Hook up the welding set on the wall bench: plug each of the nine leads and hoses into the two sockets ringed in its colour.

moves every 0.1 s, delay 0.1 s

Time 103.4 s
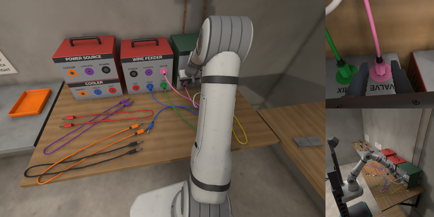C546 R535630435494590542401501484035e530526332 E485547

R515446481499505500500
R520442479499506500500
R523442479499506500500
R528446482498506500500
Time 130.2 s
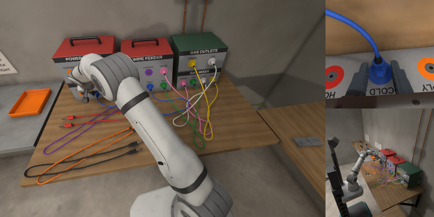C546 R404636421492587550401500484034e469546331 E485547

R500476489498489499524
R498474487497481499500
R495479484496476499500
R493485482495472498500
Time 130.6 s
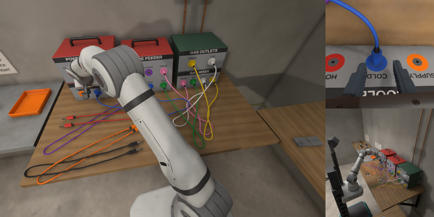C546 R403627416483588543407500462050e474539328 E485547

R491489481496471497500
R491491479496471497500
R491491479496471497500
R491490480496471496500
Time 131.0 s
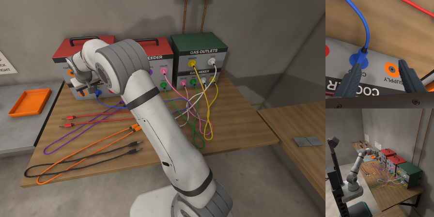C546 R399623407471592527433501426058e476537327 E485547

R492491480497470496500
R492491480497470496500
R493491480498471496500
R493491480498471495500
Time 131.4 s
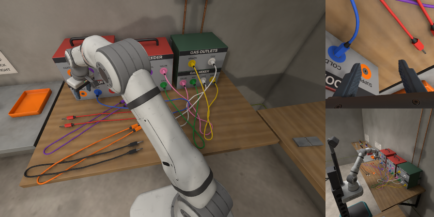C546 R397620400469594513462501407058e476537327 E485547

R493491480499471495500
R494490480499471495500
R494490480500472495500
R494492483500476496500
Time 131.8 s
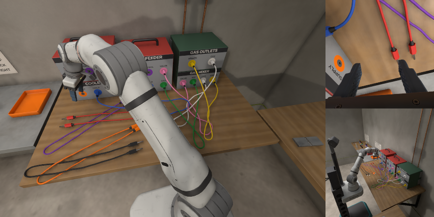C546 R393616391474597499506501400058e474539327 E485547

R496494487500482497500
R498496492500490498500
R499498496500496499500
hold
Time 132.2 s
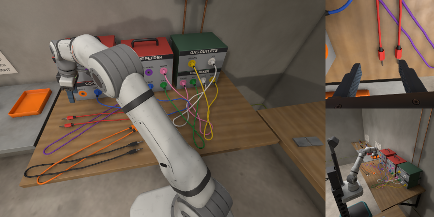C546 R392614388477597496519501402058e472540326 E485547

hold
hold
R496509499500500502476
R490521498499500505500
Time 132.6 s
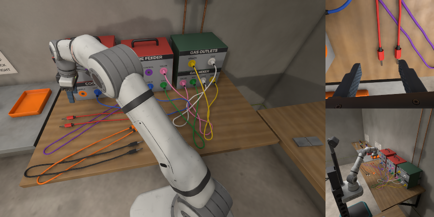C546 R391617388475597496519501402057e472540327 E485547

R482539496498500510500
R476550495497501513500
R474554494497501514500
R474549495497501514500
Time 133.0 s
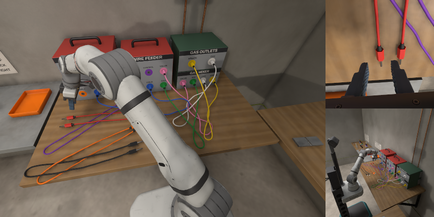C546 R383633386462592493518500402034e469545330 E485547

R478539495498500511500
R483531496499500507500
R488521497500500504500
R492514498
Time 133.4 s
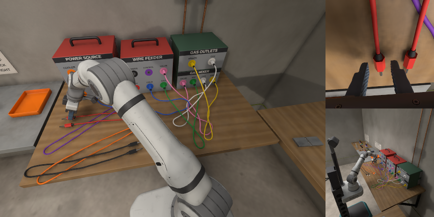C546 R376647385452587491518500402034e465552333 E485547

R496506500
hold
hold
hold
R500500499500500500466
